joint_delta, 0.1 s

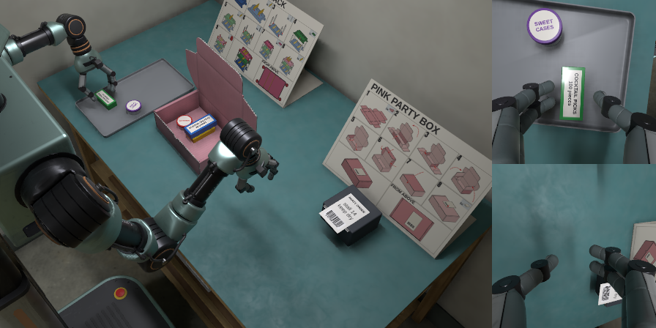R joints 17 -5 113 -2 -114 0, 524 -206 167, 29 5 -96, 96 -1 29, 40, tips 0 -29 145, 12 28 146, -12 28 146. L joints 0 53 83 73 -86 -2, 419 466 50, 3 -35 -94, -100 -7 0, 50, tips 0 34 145, 12 -33 146, -12 -33 147. Torso joints 755. Base. Camera -4 -785 1231, 40 47 -79, 77 -64 0

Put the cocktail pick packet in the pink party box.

R500500500500500500501t500500500i500500500m500500500 L512462461459506470501t500500500i500500500m500500500 B500500500
